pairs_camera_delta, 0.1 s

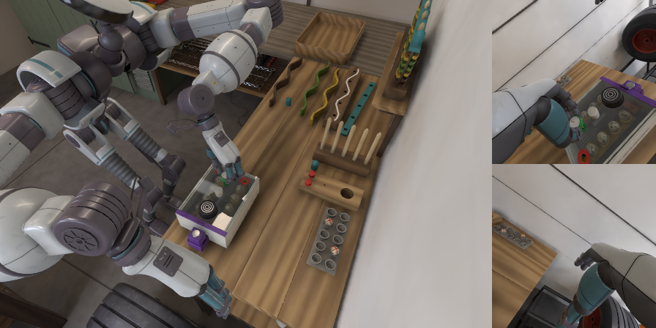R -106 243 573, 1 63 78, 90 34 -28, 119, tips 21 -14 152, 30 130 154, 6 130 155. L -66 30 922, 1 62 79, -75 -52 41, 25, tips 22 -34 153, 33 -79 154, 9 -79 154. Base. Camera 880, -2 -63 -78

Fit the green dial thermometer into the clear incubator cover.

R: position x=+0 y=+0 z=+0 thumb thumb_x=+0 thumb_y=+0 thumb_z=+0 index index_x=+0 index_y=+0 index_z=+0 middle middle_x=+0 middle_y=+0 middle_z=+0 | L: position x=+0 y=+6 z=+7 rotation rx=+0.0 ry=+0.3 rz=+0.4 grip=-14 thumb thumb_x=+1 thumb_y=-12 thumb_z=-3 index index_x=-1 index_y=+6 index_z=-2 middle middle_x=+0 middle_y=+6 middle_z=-2 | base forward=+0 left=+0 turn_left=+0.0
